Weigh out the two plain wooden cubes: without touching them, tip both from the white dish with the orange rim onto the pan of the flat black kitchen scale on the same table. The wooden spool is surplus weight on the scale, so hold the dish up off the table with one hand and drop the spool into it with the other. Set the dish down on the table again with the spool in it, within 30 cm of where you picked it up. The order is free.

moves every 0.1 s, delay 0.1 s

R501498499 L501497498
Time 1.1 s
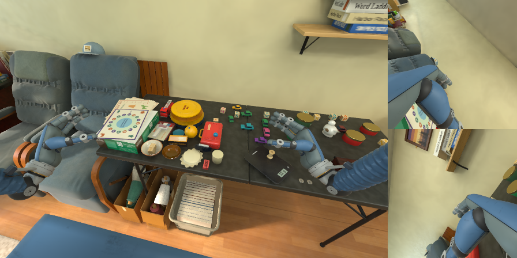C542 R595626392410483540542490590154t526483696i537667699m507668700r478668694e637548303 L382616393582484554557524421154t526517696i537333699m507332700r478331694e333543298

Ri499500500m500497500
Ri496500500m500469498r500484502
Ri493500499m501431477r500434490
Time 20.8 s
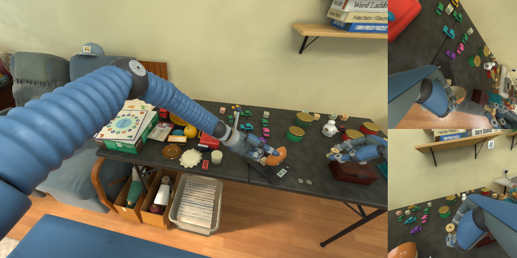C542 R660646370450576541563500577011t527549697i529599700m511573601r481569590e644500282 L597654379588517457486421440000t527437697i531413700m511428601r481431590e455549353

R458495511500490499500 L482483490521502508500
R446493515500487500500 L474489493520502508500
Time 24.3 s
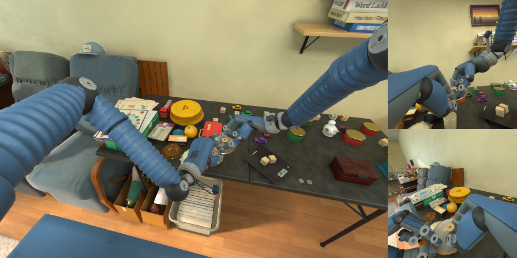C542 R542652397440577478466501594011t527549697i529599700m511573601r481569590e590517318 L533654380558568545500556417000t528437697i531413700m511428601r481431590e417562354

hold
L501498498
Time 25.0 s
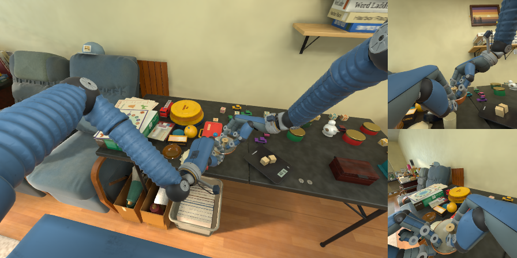C542 R543652396440577478466501594011t527549697i529599700m511573601r481569590e590517318 L534654380558568545500556417000t528437697i531413700m511428601r481431590e418562354

Rt500498500i500502500
Rt500498500i499503500
Rt500497500i499503500
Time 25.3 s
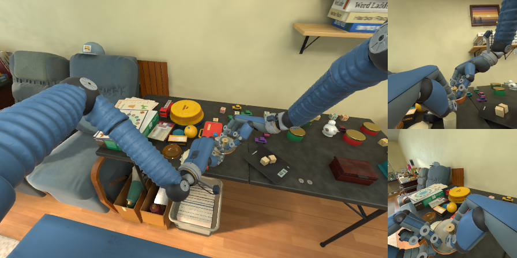C542 R543652396440577478466501594014t527547698i529601700m511573601r481569590e590517318 L534654380558568545499556417000t528437697i531413700m511428601r481431590e418562354

Rt500491500i499510499m500498507r500498506
Rt500493500i499508499m500500507r501496510
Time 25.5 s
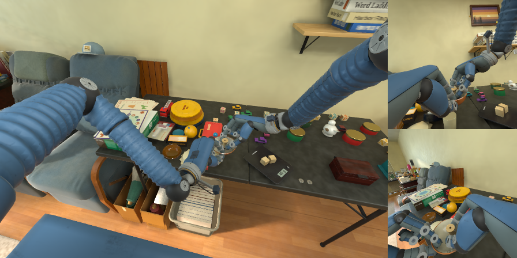C542 R543652396440577478466501594016t527546697i528603700m511573601r481569590e590517318 L534654380558568545499556417000t528437697i531413700m511428601r481431590e418562354

Rm500498511r501496511
Rm499500507r500499508
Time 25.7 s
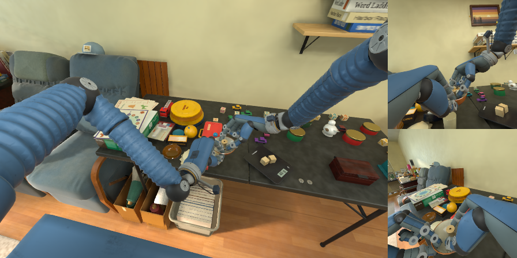C542 R543652396440577478466501594025t527540698i528610699m511571606r481567596e590517318 L534654380558568545499556417000t528437697i531413700m511428601r481431590e418562354

Ri500500501m499502506r500500506
Rm500500504r500500504
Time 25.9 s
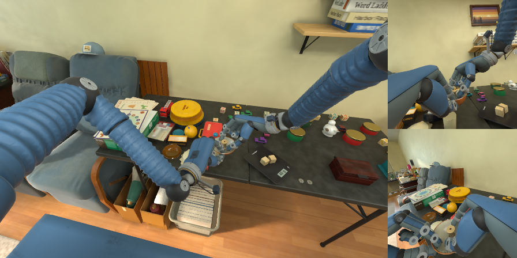C542 R543652396440577478466501594026t527539697i527611699m511570612r482565602e590517318 L534654380558568545499556417000t528437697i531413700m511428601r481431590e418562354

Rm500500504
Rm500500503
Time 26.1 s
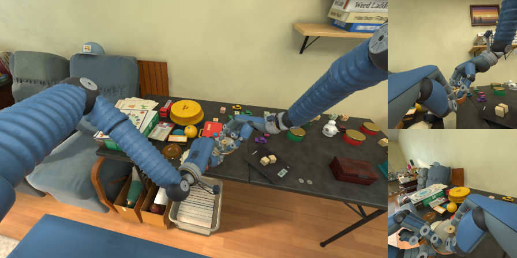C542 R543652396440577478466501594027t527539697i528611700m511572614r482565605e590517318 L534654380558568545499556417000t528437697i531413700m511428601r481431590e418562354

Rm500500503
hold
Rm500499502
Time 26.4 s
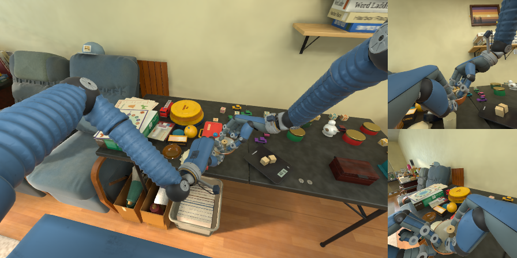C542 R543652396440577478466501594026t527539697i528611700m511571618r482565606e590517318 L534654380558568545499556417000t528437697i531413700m511428601r481431590e418562354

R502495500
R504488501501500501500
R508477504 L495498500501499500500
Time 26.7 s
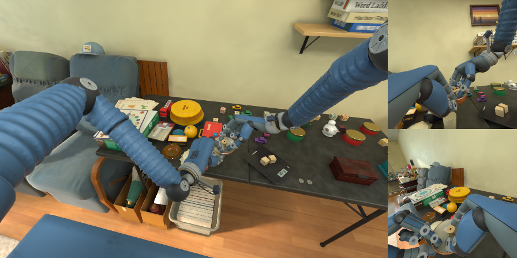C542 R543652396440577478466501594026t527539697i528611700m511570619r482565606e590517318 L534654380558568545499556417000t528437697i531413700m511428601r481431590e418562354

R512466506 L485499501501497500500
R518460507500501500500 L470500504500494500500
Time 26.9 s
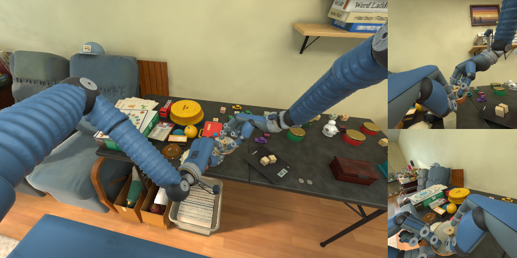C542 R544649397440577479466500594026t527539697i528611700m511570619r482565606e591515317 L534654380558568545500556417000t528437697i531413700m511428601r481431590e418562354

R525460506500503500500 L455501506500490499500
R533465504500506501500 L444501509500488499500
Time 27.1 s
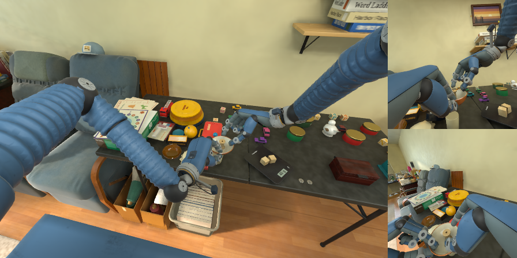C542 R546643399439577479467499594026t527539697i528611700m511570619r482565606e590511316 L530655380557568547502556417000t528437697i531413700m511428601r481431590e415562354

R540474502500510501500e521488491 L439501509500486499500e464505492
R546480501500512501500e525490490 L437501510500486500500e463505491
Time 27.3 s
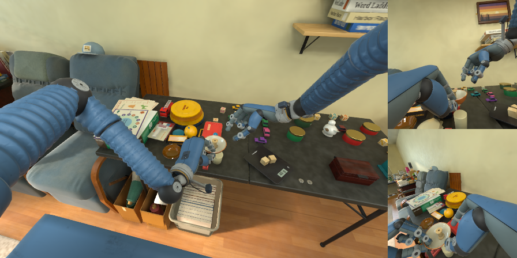C542 R552637400439577481470499595026t527539697i528611700m511570619r482565606e592506314 L521655382554568550508555417000t528437697i531413700m511428601r481431590e411562353

R549485500499514501500e525491490 L437502510500486500500e464504490
R549485500500514501500e523492490 L437502510500485500500e466503489
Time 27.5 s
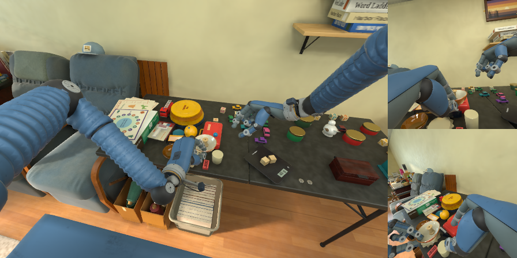C542 R559633400437577486477499597026t527539697i528611700m511570619r482565606e597503312 L510655384550568554514555418000t528437697i531413700m511428601r481431590e404563351

R548486500500514500500e521492490 L437502511500485500500e467503489
R545486499500512500500e519493491 L437501511500485500500e467503489
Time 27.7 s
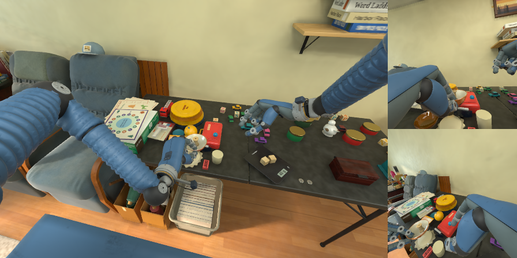C542 R567631401436576491485499599026t527539697i528611700m511570619r482565606e601500309 L499656386546568558521555419000t528437697i531413700m511428601r481431590e398563350

R539489499499511500500e514496493 L437501511500485500500e468501487
R529490499499508500500e510499496 L437501511500485500500e468500486
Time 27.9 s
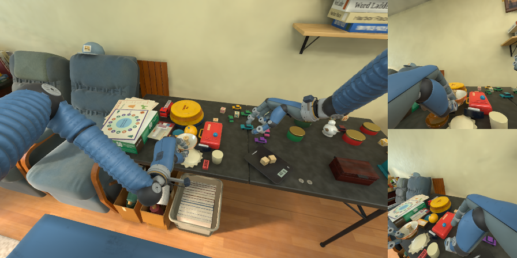C542 R575629401435576496493499600026t527539697i528611700m511570619r482565606e605497307 L488657389541568561528554421000t528437697i531413700m511428601r481431590e391563347

R516494499e504503500 L437502511500485500500e470500486
L437502510500485500500e471499486
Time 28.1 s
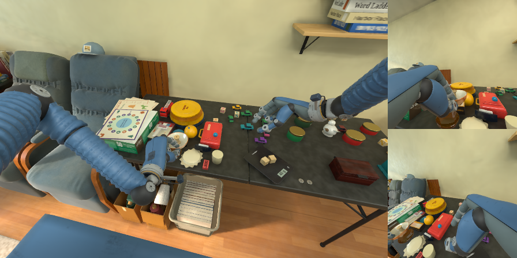C542 R581627402435576500499499600026t527539697i528611700m511570619r482565606e607496305 L477657391536568564535553423000t528437697i531413700m511428601r481431590e385563345

L438502510500485500500e472500485
L440505510500486501500e476501486
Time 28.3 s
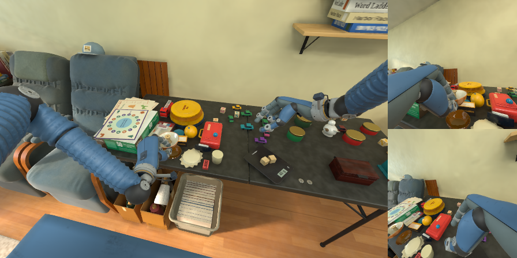C542 R583627402435576500500500600026t527539697i528611700m511570619r482565606e608495305 L466658393531569566541553426000t528437697i531413700m511428601r481431590e380563342

L446513511500487501500e481506488
L456521510500489501500
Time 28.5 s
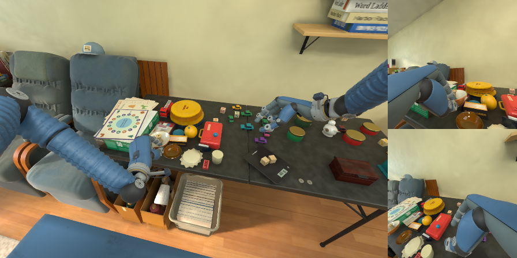C542 R583627402435576500500500600026t527539697i528611700m511570619r482565606e608495305 L455659395525569568547552429000t528437697i531413700m511428601r481431590e374563339

L471530509
L484535507501495501500
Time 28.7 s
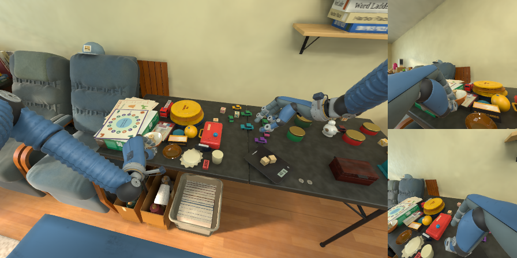C542 R583627402435576500500500600026t527539697i528611700m511570619r482565606e608495305 L446662398521569569552552432000t528437697i531413700m511428601r481431590e371564337

L495538506
R501499498 L500537504
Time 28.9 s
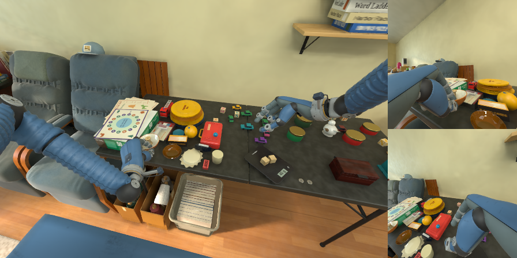C542 R583627402435576500500500600026t527539697i528611700m511570619r482565606e608495305 L442668399519569570554552434000t528437697i531413700m511428601r481431590e372567337

L502533503
L502527501
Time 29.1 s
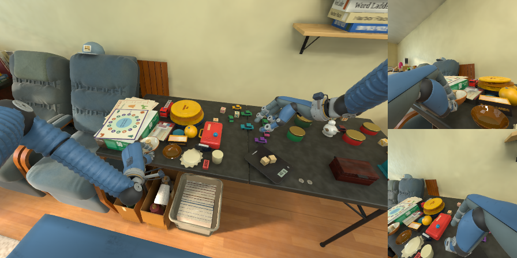C542 R583627402435576500500500600026t527539697i528611700m511570619r482565606e608495305 L442675400518569571554553435000t528437697i531413700m511428601r481431590e376572338

L501519500
L501511499
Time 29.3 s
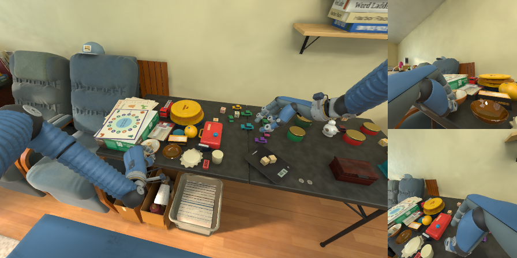C542 R583627402435576500500500600026t527539697i528611700m511570619r482565606e608495305 L442681401517569571554553435000t528437697i531413700m511428601r481431590e378575338

L501504498
hold
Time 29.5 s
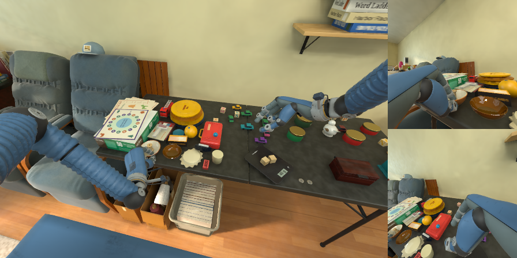C542 R583627402435576500500500600026t527539697i528611700m511570619r482565606e608495305 L442684401517569571554553435000t528437697i531413700m511428601r481431590e380577339

L501498499499500500500
hold
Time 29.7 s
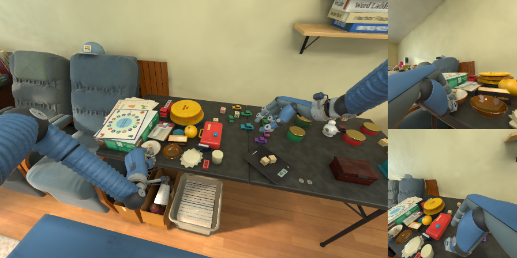C542 R583627402435576500500500600026t527539697i528611700m511570619r482565606e608495305 L442684401517569571554553435000t527437697i531413700m511428601r481431590e380577339

hold
Lt504484495i502517494
